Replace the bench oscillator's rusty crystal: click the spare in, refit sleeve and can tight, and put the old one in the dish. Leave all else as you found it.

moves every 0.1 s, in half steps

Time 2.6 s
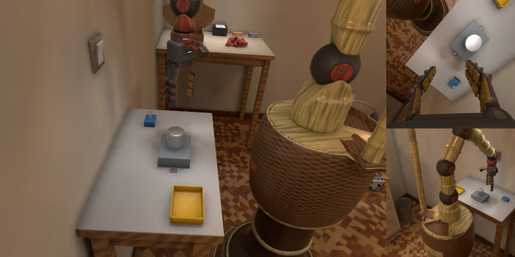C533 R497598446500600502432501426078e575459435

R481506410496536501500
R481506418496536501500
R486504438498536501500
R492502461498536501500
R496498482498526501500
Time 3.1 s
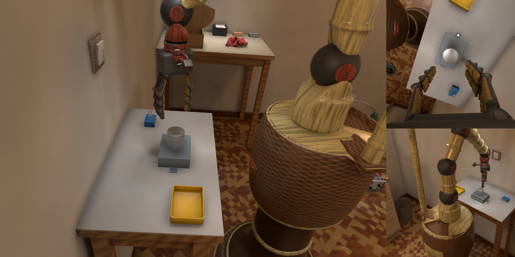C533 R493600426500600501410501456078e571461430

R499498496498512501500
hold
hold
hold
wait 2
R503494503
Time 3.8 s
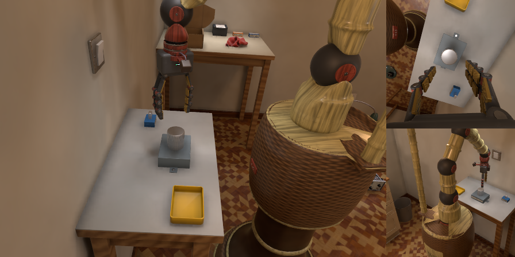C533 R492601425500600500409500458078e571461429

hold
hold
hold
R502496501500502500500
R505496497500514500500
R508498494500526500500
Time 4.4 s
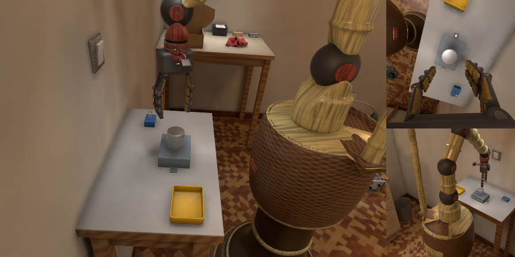C533 R493600425500600500407500462078e571461429

R511506489498532499500
R515514483498534499500
R512526487500534500500
R508538492500530500500
R505552497500518500500
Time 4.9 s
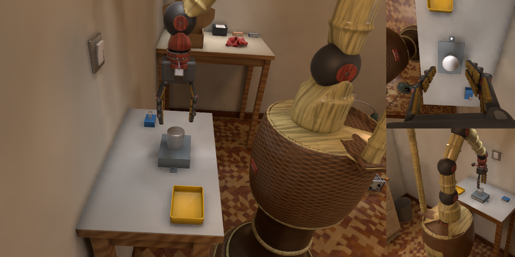C533 R495606422500600500400500492078e569462428

R504556501
R503552503
R501540502
R503526503
R503512503
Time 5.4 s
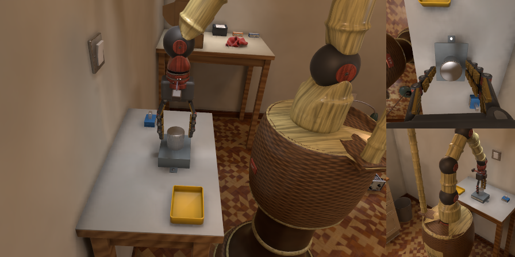C533 R495619422501600501400501494078e560467427

R502504501
R502500501
hold
R501496502500502500460
R501496502500502500460
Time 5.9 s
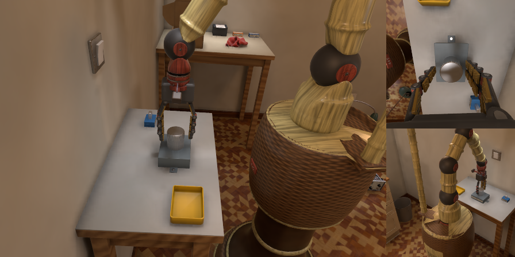C533 R495620422500600501400500495078e560468427

R501496502500500500460
hold
R501498502499500502460
R501498502499500502460
R502496501498500499460
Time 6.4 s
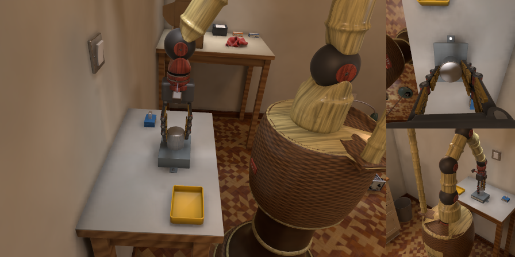C533 R495620422500600500400500495054e560468427

R504496501499500498460
R504496501500500500490
R504496501500500500490
R504496501500500500490
hold
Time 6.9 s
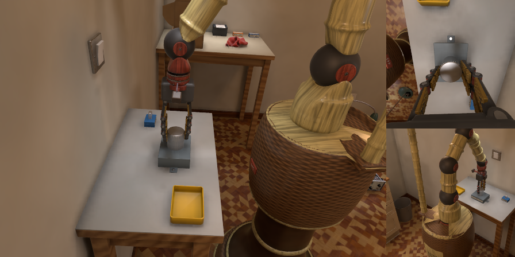C533 R495620422500600500400500495053e560468427

hold
hold
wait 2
R504496501500462500500
R504496501500422500500
R504496501500398500500
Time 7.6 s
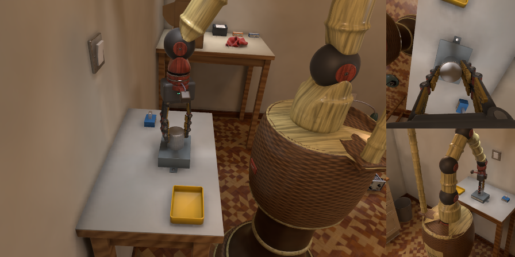C533 R495620422500600500409500459053e560468427

R504496501502390501500
R504496501502388501500
R504496501500388500500
R502496501501386498500
R502496501502386499500
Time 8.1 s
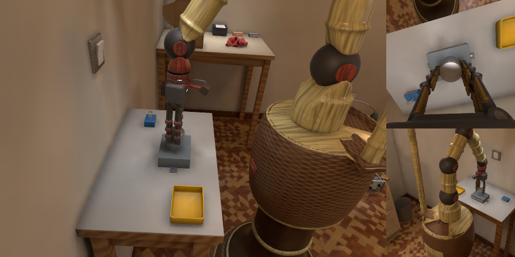C533 R495620422500600500490500401053e560468427

R502496499502388501500
R502496499502388501500
R502496499502388501500
R504496499502388501500
R504498499502388501500
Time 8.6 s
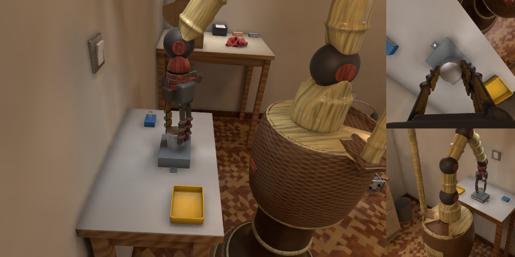C533 R495620422500600499581499441053e560468428

R504498499504386501500
R504498499504386501500
R504498499501388502500
R504498499499388502500
R504498499499388502500
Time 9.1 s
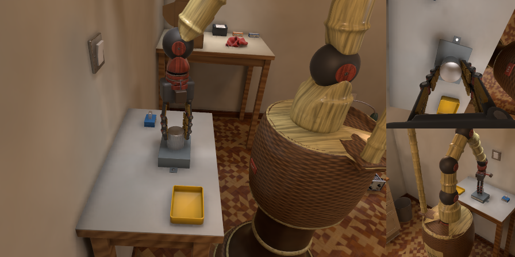C533 R495620422501600500591499540053e559468427

R504498499499388502500
R506498500499386502500
R506498500499386502500
R506498500500396500500
R506498500500434500500
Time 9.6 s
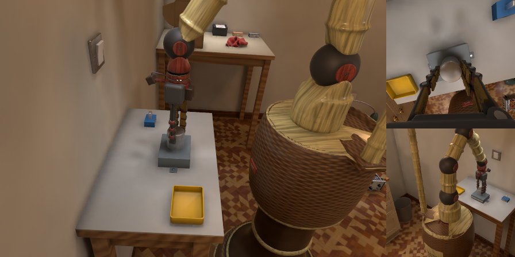C533 R495620422500600501517499599053e560468427

hold
hold
hold
R506498502498500499512
hold
hold
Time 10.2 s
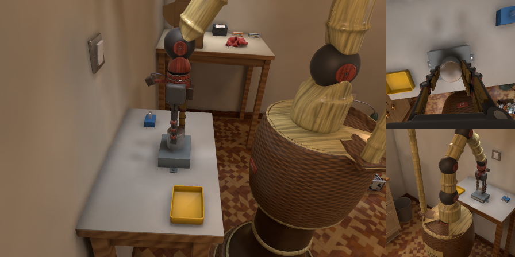C533 R495620422500600500513500599054e560468427

hold
R500496500500500500500
hold
R499498502500524500500
R501498502498568499500
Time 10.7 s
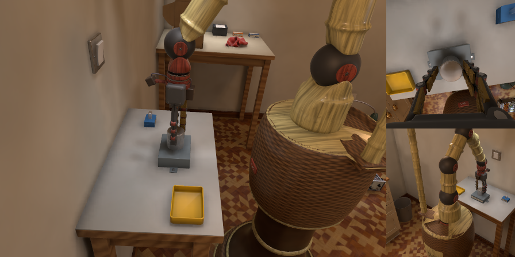C533 R495620422500600500515500599065e560468427

R503496503498600499500
R503496503500612500500
R502498501500612500500
R502498501500612500500
R501496502500612500500
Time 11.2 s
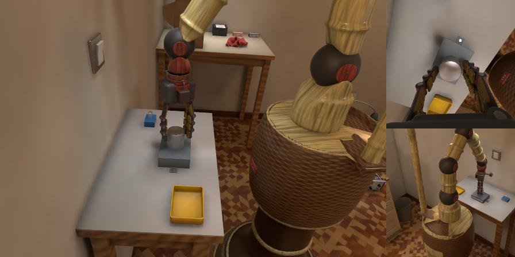C533 R495620422500600500593500536065e560468427

R501496502499610502500
R501498502499610502500
R502498501498612499500
R502496501498612499500
R501496502500612500500
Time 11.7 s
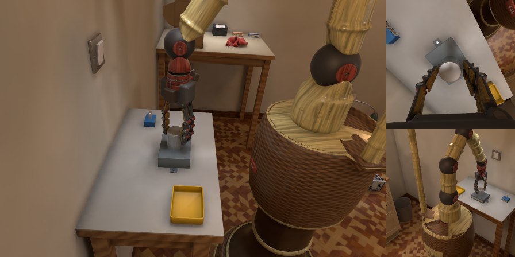C533 R495620422500600500578500438065e560468427

R501498502500610500500
R501498502500610500500
R503496503498612499500
R504496501498612501500
R502498501499612502500
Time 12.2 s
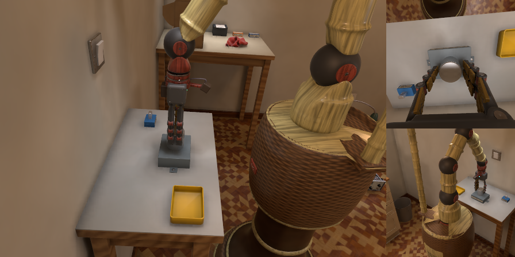C533 R495620422500600500485500401065e560468427

R502498501500610500500
R501496502498610499500
R501496502498612499500
R501496502500588500500
R502498501500542500500
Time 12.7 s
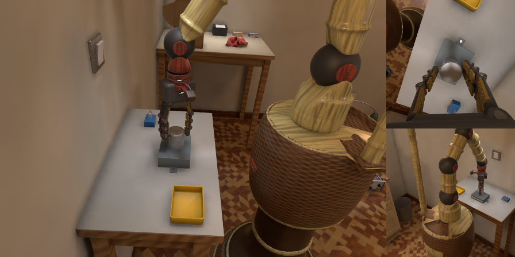C533 R495620422500600500410500457065e560468427

R502498501
hold
R501496502500500500460
R501496502500500500460
R501496502500498500460
hold
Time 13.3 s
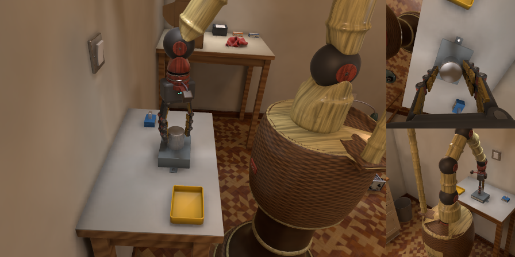C533 R495619422501600500408501461063e560468427

hold
R504498501499500502460
R504498501499500502460
R504498501500500500490
R504498501500500500490
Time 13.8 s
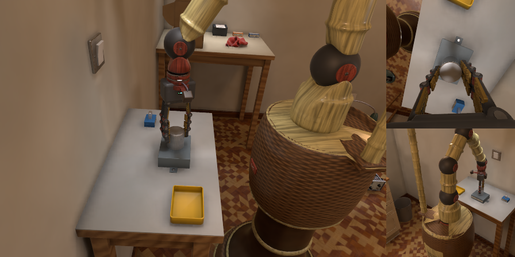C533 R495620422500600500408500461053e560468427

R504498501500500500490
hold
hold
R504498501500476500500
R504498501500432500500
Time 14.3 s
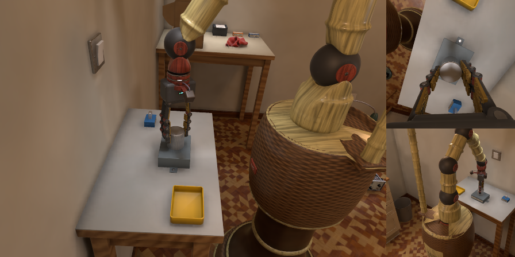C533 R495619422500600500414500449053e560468427

R504498501501400498500
R504498501501388498500
R504498501501386498500
R502498501502388499500
R502498501502388501500
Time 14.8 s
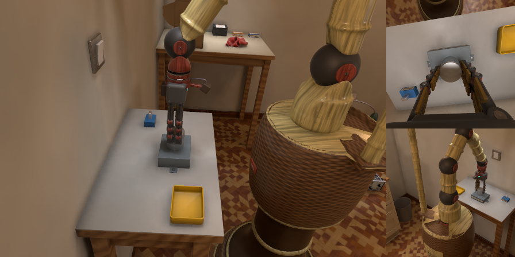C533 R495619422500600499500499400053e560468427

R502498501502388501500
R502498501502388501500
R502498499502388501500
R502498499502386501500
R502498499502386501500
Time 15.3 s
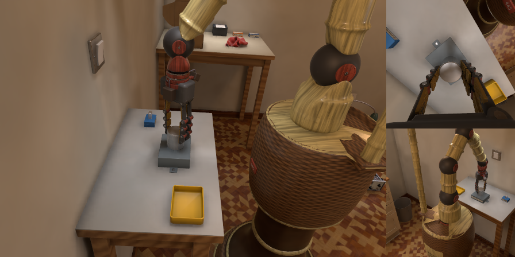C533 R495619422501600499587499450053e560468428

R502498499503388503500
R505498497501388502500
R505498497501388502500
R505498497501388502500
R505498497501388502500
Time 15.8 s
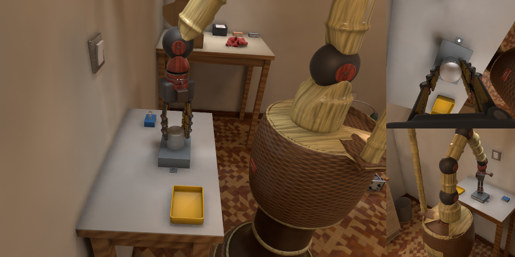C533 R495619422501600500587499550053e560468427

R505498497499388502500
R507498498499388502500
R506498500499388502500
R506498500500412500500
R506498500500456500500
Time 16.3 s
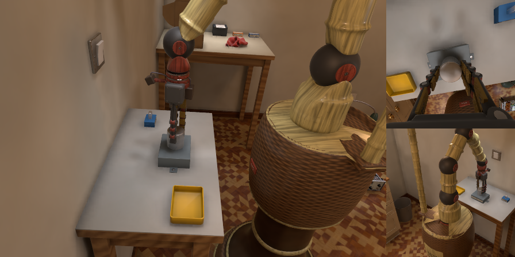C533 R495619422500600501514499599053e560468427

hold
hold
R506498500500500500512
hold
hold
hold
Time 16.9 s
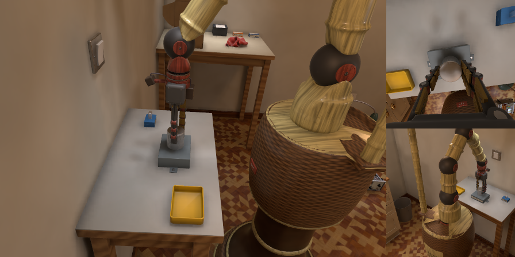C533 R496619422500600501512499599056e561468427

hold
hold
R499498502498508499500
R501498502498546499500
R501498502500588500500
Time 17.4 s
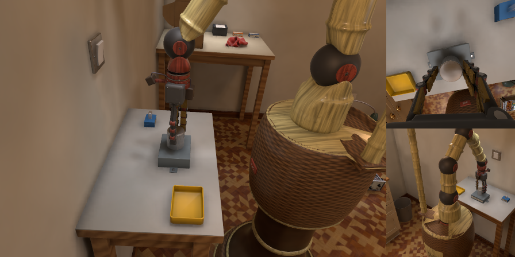C533 R495619422500600500526500596065e560468427

R502496501500608500500
R502496501499612502500
R501496502499612502500
R503498503500612500500
R501498502498612499500
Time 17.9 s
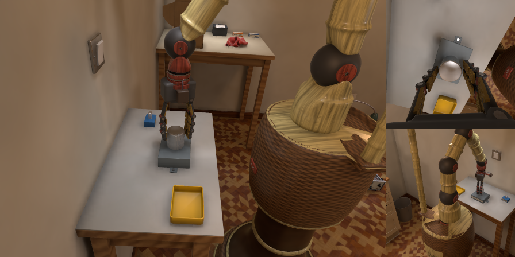C533 R495619422500600500596500527065e561468427

R502498501498612499500
R501496502500610500500
R501496502500610500500
R502496501500612500500
R502498501500612500500e490500497
